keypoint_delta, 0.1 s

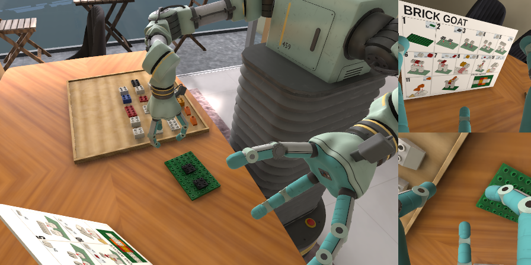R -79 535 606, 0 100 0, 48 0 -88, 69, tips 0 -49 147, 34 19 147, -34 20 147. L 100 296 194, -83 39 -41, -54 -76 36, 142, tips 0 82 147, 71 -41 147, -71 -41 147. Base. Camera 1345, 3 65 76, 100 -4 0

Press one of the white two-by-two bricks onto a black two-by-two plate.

R470496532511501488490501513t500512500i495497500m505497500 L500500500 B500500500
